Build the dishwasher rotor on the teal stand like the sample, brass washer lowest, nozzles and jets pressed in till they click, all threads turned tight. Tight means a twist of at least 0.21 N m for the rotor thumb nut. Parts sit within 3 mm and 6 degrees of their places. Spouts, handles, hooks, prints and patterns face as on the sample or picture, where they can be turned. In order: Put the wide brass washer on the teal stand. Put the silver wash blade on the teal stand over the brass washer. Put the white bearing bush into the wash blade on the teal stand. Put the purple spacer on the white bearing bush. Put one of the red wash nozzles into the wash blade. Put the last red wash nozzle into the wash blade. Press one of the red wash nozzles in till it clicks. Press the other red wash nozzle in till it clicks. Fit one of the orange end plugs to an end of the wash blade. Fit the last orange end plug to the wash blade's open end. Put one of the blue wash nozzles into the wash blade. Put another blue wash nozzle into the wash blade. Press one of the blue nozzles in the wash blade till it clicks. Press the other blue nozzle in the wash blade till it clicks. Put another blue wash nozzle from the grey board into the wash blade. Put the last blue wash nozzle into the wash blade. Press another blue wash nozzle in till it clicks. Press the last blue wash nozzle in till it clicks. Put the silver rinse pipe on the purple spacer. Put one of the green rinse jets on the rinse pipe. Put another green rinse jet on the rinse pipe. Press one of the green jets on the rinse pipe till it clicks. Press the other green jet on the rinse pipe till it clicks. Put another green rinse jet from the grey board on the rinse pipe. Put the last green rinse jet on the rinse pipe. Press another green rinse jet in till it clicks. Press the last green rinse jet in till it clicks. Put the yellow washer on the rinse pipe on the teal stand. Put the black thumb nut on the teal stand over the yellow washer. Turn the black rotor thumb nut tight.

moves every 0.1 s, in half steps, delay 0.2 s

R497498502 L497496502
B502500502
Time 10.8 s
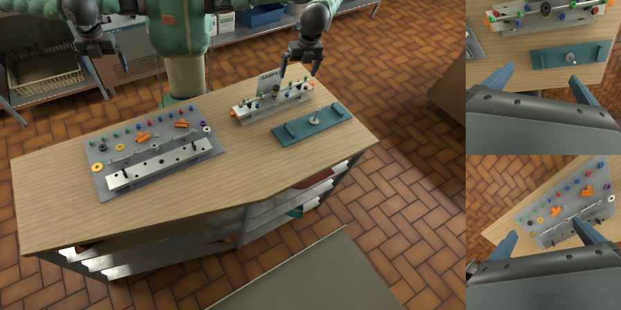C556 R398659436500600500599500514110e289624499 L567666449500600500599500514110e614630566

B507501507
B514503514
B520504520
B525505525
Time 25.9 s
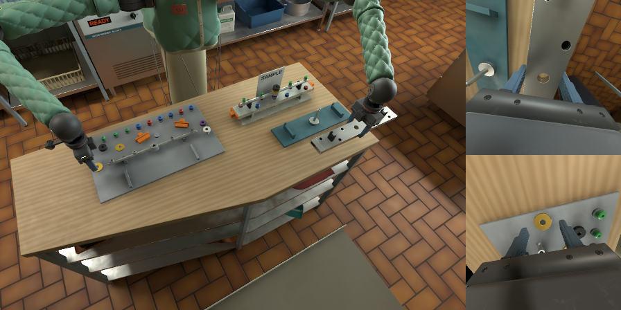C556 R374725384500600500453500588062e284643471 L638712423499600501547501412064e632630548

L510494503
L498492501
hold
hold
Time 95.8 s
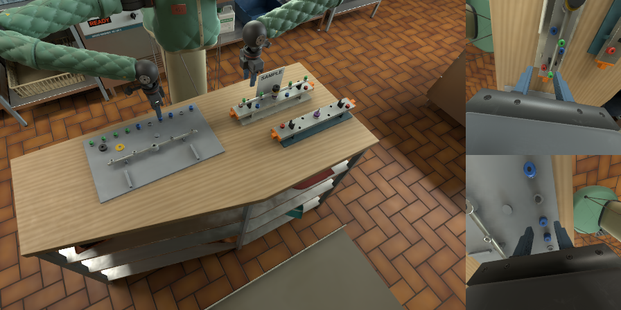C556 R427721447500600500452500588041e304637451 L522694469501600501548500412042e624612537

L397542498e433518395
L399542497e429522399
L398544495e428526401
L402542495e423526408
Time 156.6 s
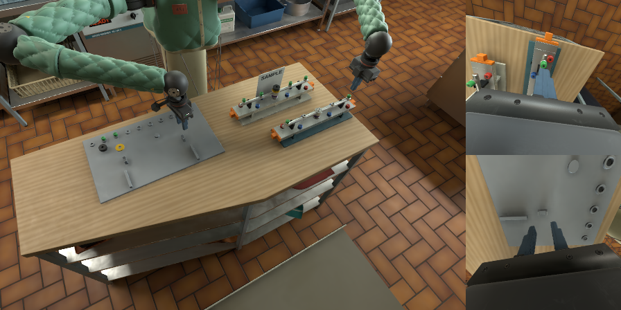C556 R454713422500600500436500577030e333629432 L640699470500600500548500412000e641636597

R388508492501494502500e416520554
R389510494501494502500e416518558
R389512494500494500500e420520563
R391510493500496500500e424522565
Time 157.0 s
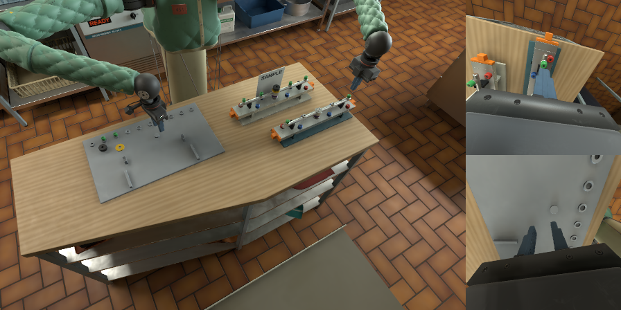C556 R430715421500600500432500574030e312633445 L640698470500600500548500412000e641636597

R389508494500496500500e429522569
R386510494498494501500e430522573 Le500492483
R386510494498494501500e434524575
R388508492500494500500e441520575
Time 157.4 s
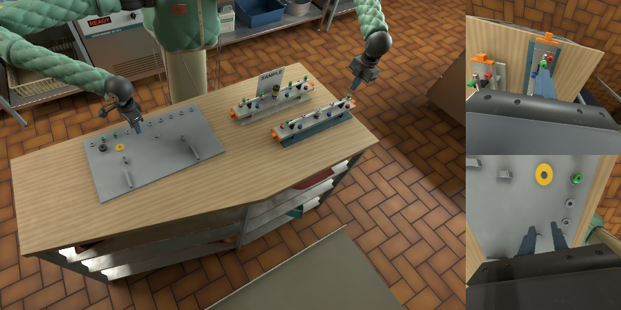C556 R407717419500600500430500571030e293637462 L640699470500600500548500412000e641636597

R388510492500494500500e445524574 L498498501
R394510493500494500500e454520573
R413508496e467514554
R435506496501498502500
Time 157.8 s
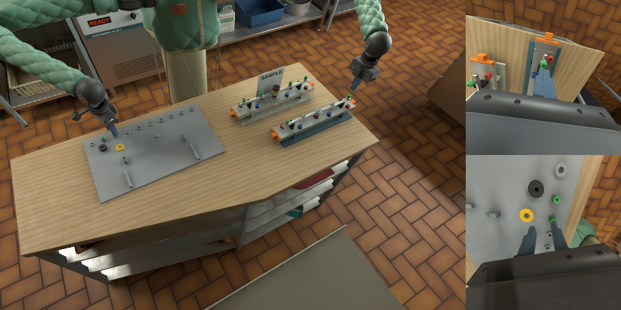C556 R383720418500600500426500568030e278643481 L640698470500600500548500412000e641636597

R466500498500498503500
R490498500
hold
hold
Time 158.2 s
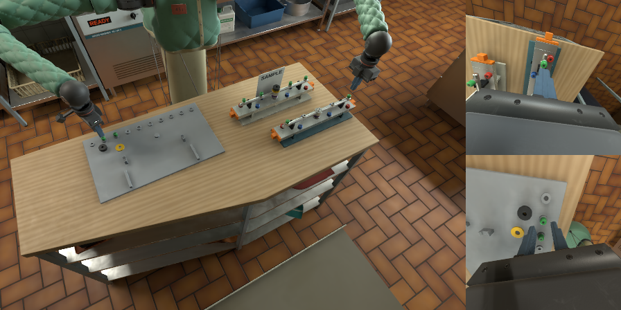C556 R372721417500600500425500566030e272645491 L640698470500600500548500412000e641635597

hold
hold
L500496503
R501498502
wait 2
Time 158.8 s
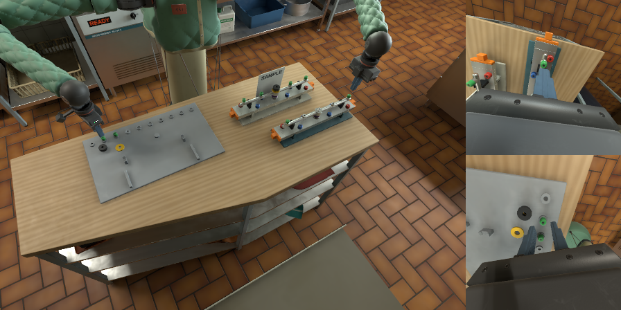C556 R372721417499600500425500566030e271646491 L640698470500600500548500412000e641635597

hold
R500518503
R502538503500500497500
R502544503
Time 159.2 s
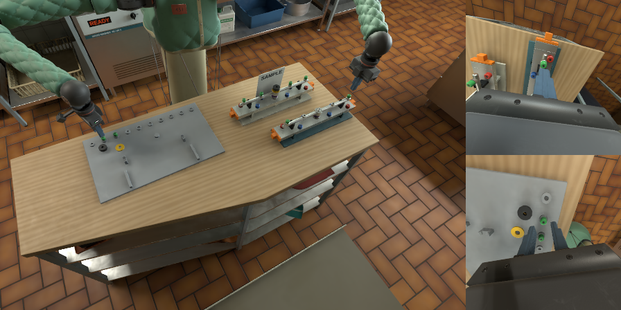C556 R372721417499600500425499566030e272645491 L640698470500600500548500412000e641635597

R500538503
R497526502
R498512501
hold
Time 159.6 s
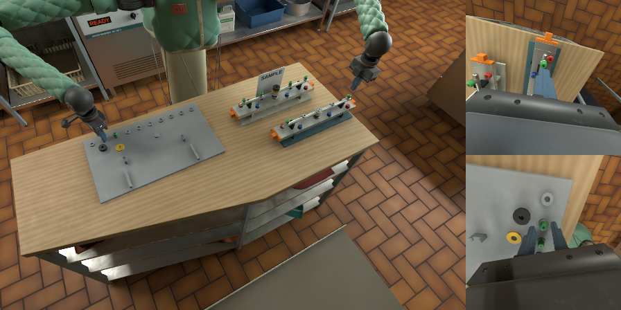C556 R373730417500600501425500566030e272646490 L640698470500600500548500412000e641635597

hold
R500498503500500500470
hold
hold
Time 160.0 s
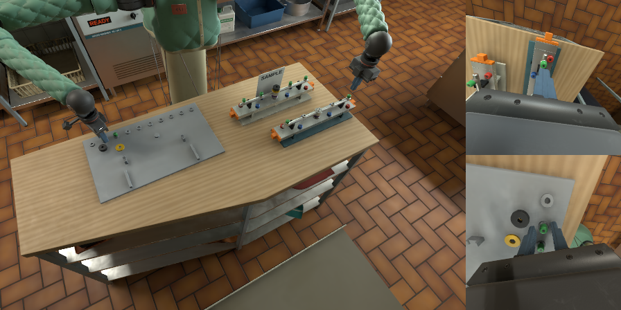C556 R373731417501600500425500566030e272647489 L640698470500600500548500412000e641635597

hold
hold
hold
R498472501 L473494497500500500540
R499444498 L442490492
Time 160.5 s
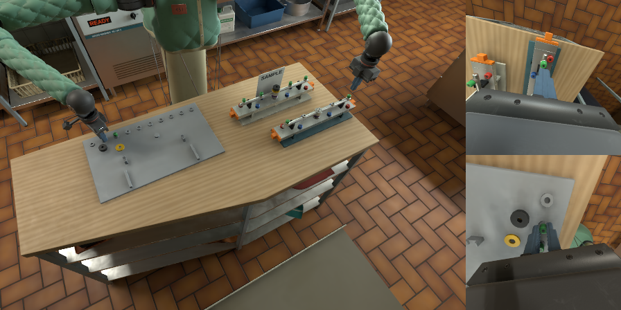C556 R373732417501600500425500566014e273647489 L640698470500600500548500412000e641635597

R500426493500502500500 L413488486
R500424480500504500500 L399486484
R505432449500510500500 L391486480e498484450
R510444419500516500500 L389486480e496478444
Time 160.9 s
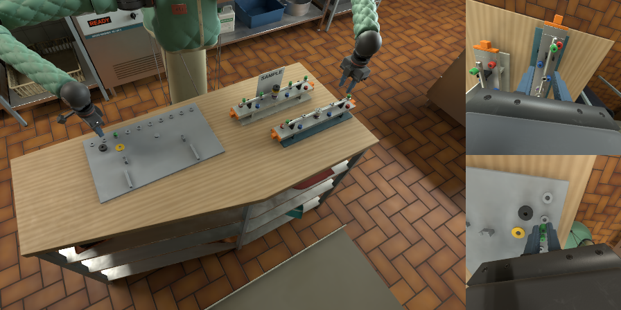C556 R373720416501600500426500567014e272646491 L627697468500600500548500412040e641635594

R514454403500520500500 L391486480e495480442
R512458405498520501500e548468430 L393488482e495484442
R512456405498520501500 L391484483e492482434
R511452403498520501500 L389484484e490482428
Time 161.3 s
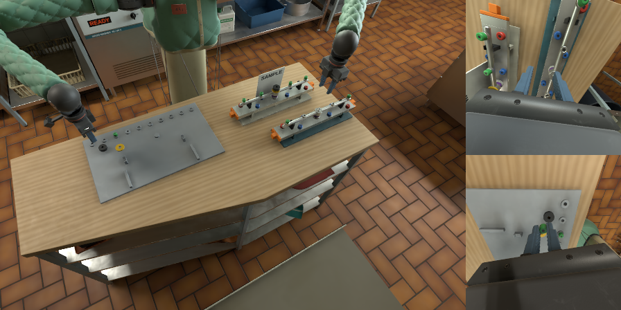C556 R375709399501600501434500575014e277642481 L603695463500600500548500412040e641631586

R512456405500520500500 L389484484e486480423
R512456407497520500500 L388486482e484476420
R510466426497516500500 L390486481e480478415
R507474448498512501500 L393484482e478478415
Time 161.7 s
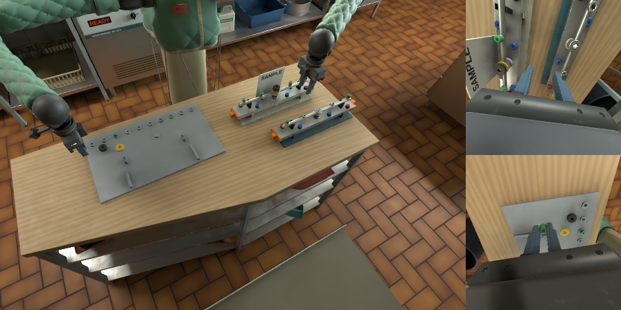C556 R377700377501600501446499584014e287635469 L580692459500600500548500412040e639627573

R504484475 L391486483e472478411
L389488484
R500496503 L392492485
L393498482e461486402
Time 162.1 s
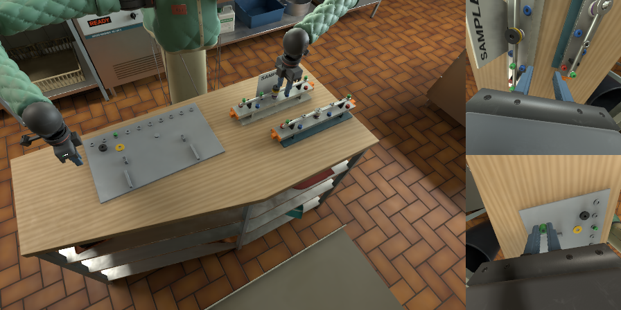C556 R378696367500600500452500588014e293632462 L556690455500600500548500412040e634621557

L395508482e455488401
L393516482e451492399
L393520482e446500398
L393518482e441502399
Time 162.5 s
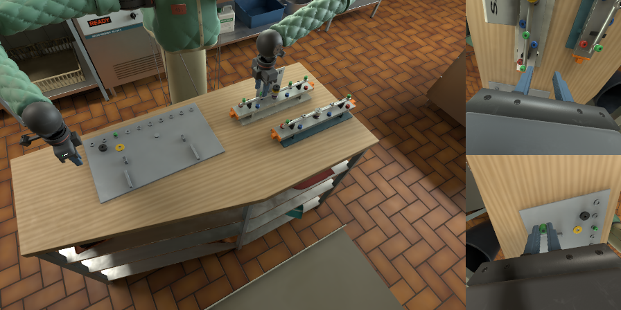C556 R378696367500600500452500588014e293632462 L533690451500600500548500412040e626618538

L392520485e438504402
L395518485e432504403
L394518483e429508406
L395518482e426514408
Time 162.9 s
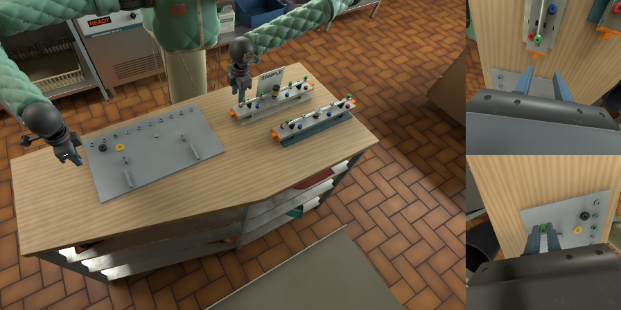C556 R378696367500600500452500588014e293632462 L510695447500600500548500412040e614616518

L395520482e420514410
L395520482e419514416
L391520483e412516416
L394518483e412518423
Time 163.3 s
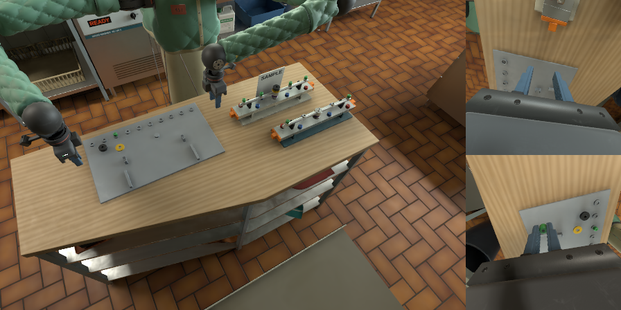C556 R378696367500600500452500588014e293632462 L487700442500600500548500412040e599617500

L394518483e403520425
L397518484e406522432
L394518483e400524434
L394518483e402526440
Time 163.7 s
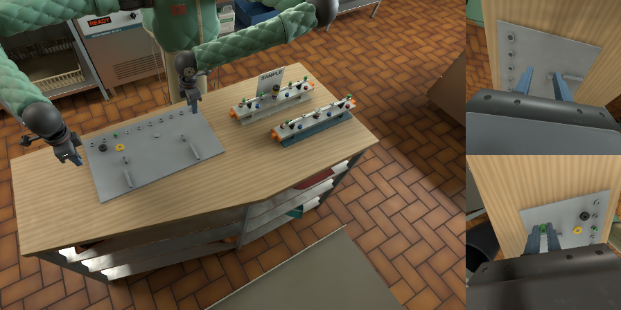C556 R378696367500600500452500588014e293632462 L463705438500600501548500412040e580619484

L393518482e397528444
L393518482e396528449
L394520483e394534453
L397518484e393534459
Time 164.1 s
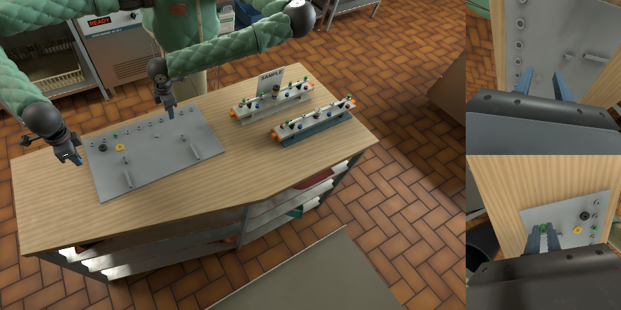C556 R378696367500600500452500588014e293632462 L440709434500600501548500412040e560622472

L395518482e392530465
L394518483e388534468
L394520483e386538472
L395520482e387538478
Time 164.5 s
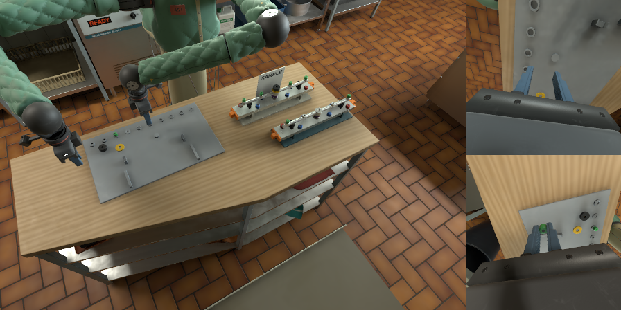C556 R378696367500600500452500588014e293632462 L417714430500600501548500412040e538626464

L393518482e384538483
L399518484e389536490
L417514488
L442508492
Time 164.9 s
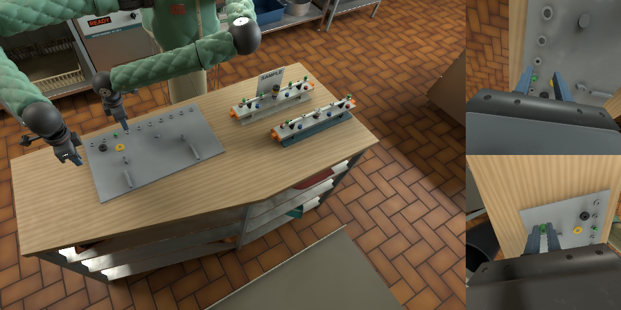C556 R378696367500600500452500588014e293632462 L394719426500600501548501412040e515632460

L470502497
L493498500
hold
hold
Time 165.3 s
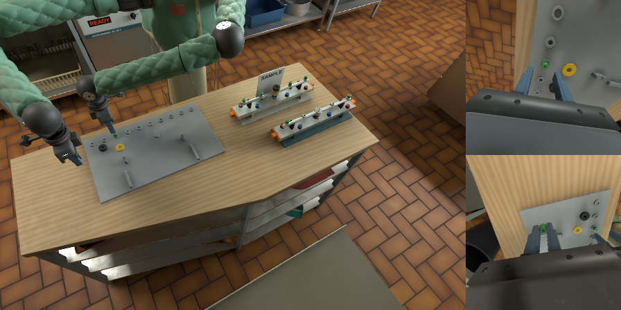C556 R378696367500600500452500588014e293632462 L383721424500600500548500412040e502635459

hold
hold
L501498502
L504498502
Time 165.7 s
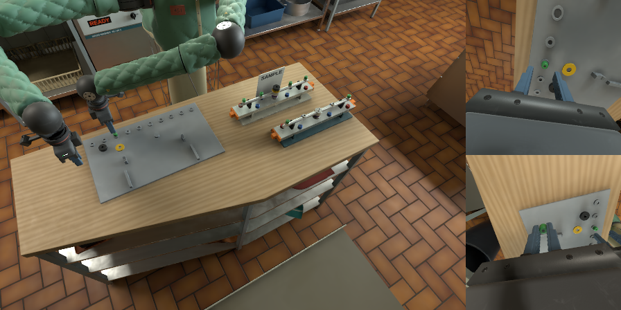C556 R378696367500600500452500588014e293632462 L383721424500600500548500412040e502635459

hold
hold
hold
hold
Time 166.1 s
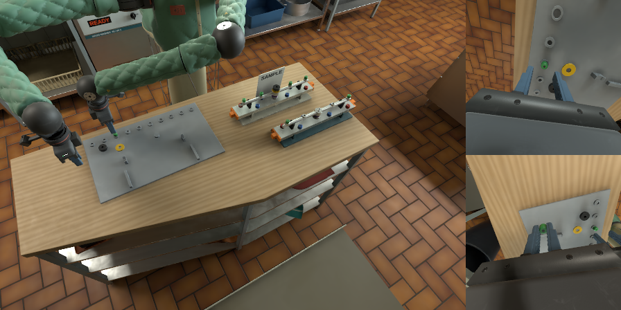C556 R378696367500600500452500588014e293632462 L383721424500600500548500412040e502636459

L503518500
L502536499
L502544499e484536499
L501536502e482530499
Re509504491 L502524503e486522498
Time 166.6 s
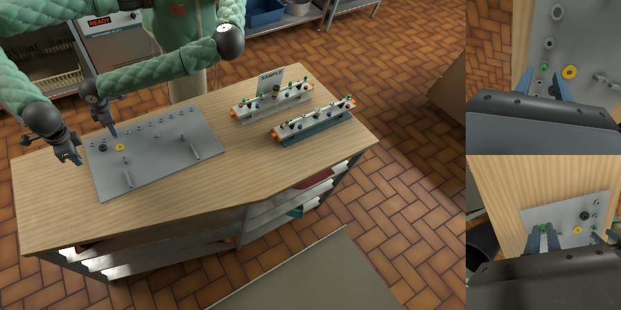C556 R378696368500600500452500588014e293632462 L384725423500600500548500412040e502638459

L501512504e486518501
Le487518499
Re509498491
hold
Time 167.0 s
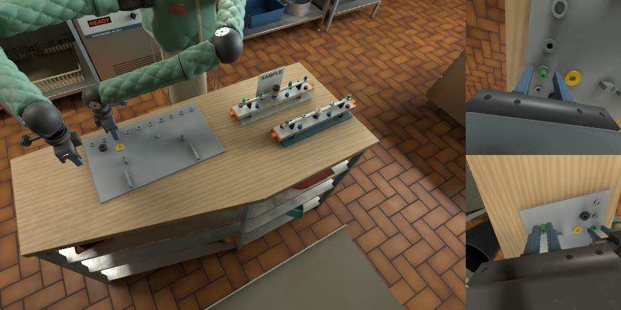C556 R378697368500600500452500588014e293632462 L384732423500600500548500412040e500641459

L502500503500500500460
hold
hold
hold
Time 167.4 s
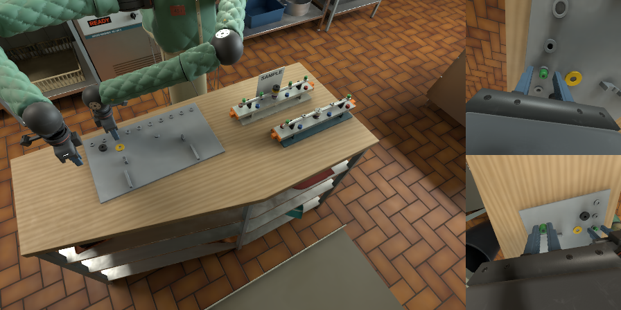C556 R378696367500600500452500588014e293632462 L384731423500600500548500412034e501642459

hold
hold
L500472503e488490501
L502442503
L516422505
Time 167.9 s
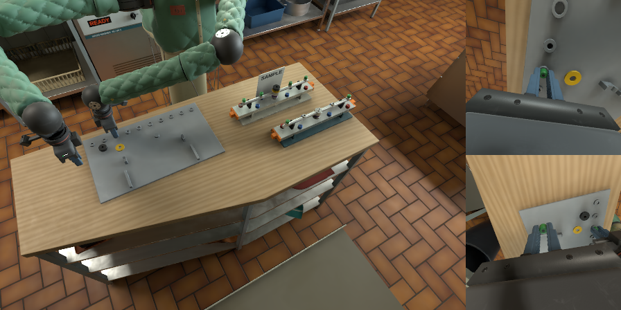C556 R378696367500600500452500588014e293632462 L384731423500600500548500412014e501642459

R506496505 L536426508
R529496513 L568444512e558478502
R555496522 L596470517e581480506
R582498532500500500500 L615482518e596486509
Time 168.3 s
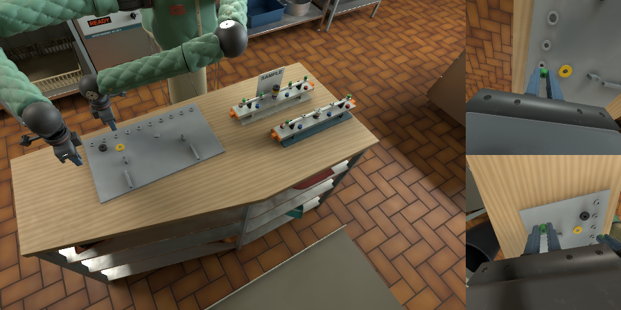C556 R378696368500600500452500588014e294632461 L387718424500600500548500412014e506633459

R599498537 L614486521e595498512
R605496539 L611484520e593496516
R607498541 L611486520e591496520
R605500542 L610486519e592498524
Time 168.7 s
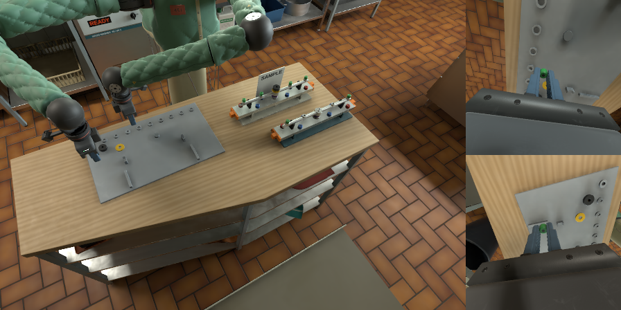C556 R394696373500600500452500588014e299630456 L409713427499600500548500412014e528628462

R605498542 L611486520e593498529
R607496541 L611486520e595494535
R605496539 L610486519e589498537
R607498541 L611484520e593498543
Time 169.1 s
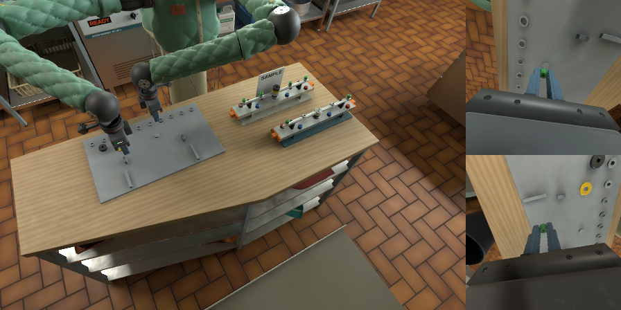C556 R417697381500600500452500588014e310627447 L433711431500600500548500412014e550624468

R607498541 L611484520e591498547
R605498539 L610486519e585500549
R605498539 L610486519e583502553
R607498541 L610486519e585502559
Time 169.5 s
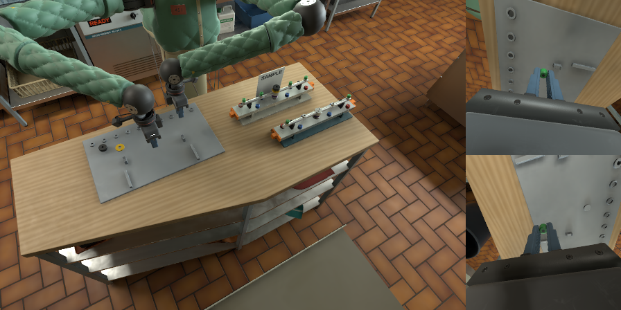C556 R440697389500600500452500588014e325624438 L457708434499600500548500412014e572622478

R607498541 L611486520e583504563
R605498539 L611486520e581502567
R604498541 L609486520e573508566
R604498541 L609484520e571508570
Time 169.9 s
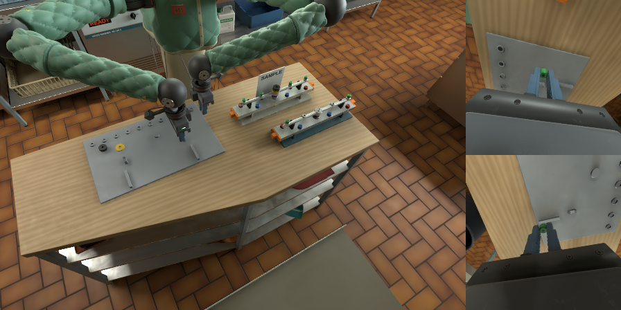C556 R463697397500600500452500588014e342621430 L481706438500600500548500412014e591620492

R604498541 L610486519e569508574
R607498541 L611486520e567508578
R607498541 L611488520e562510578
R607498541 L613488519e559512581
